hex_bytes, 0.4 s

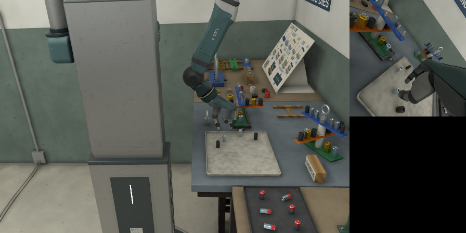R 162 597 1055, 1 99 -10, 100 0 4, 12, tips 15 27 124, 15 66 126, 6 43 74. Base. Camera 662, -2 46 89, 100 4 0

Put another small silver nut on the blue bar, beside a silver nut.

7C77E887180780C838E0C800800800800800800800800800800800800
